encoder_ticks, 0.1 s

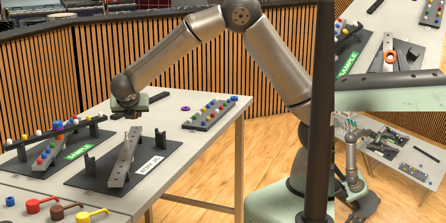R joints -51 28 -5 100 -59 62 -62, 535 278 948, 63 -47 -61, -59 -80 0, 29. Torso joints 409. Base. Camera -646 965 1422, 78 -54 -33, -58 -81 -4
1470,2369,1995,3182,1374,2753,1340,29,409,0,0,2048

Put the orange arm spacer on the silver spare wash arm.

1433,2392,2015,3144,1398,2805,1355,1,409,0,0,2048
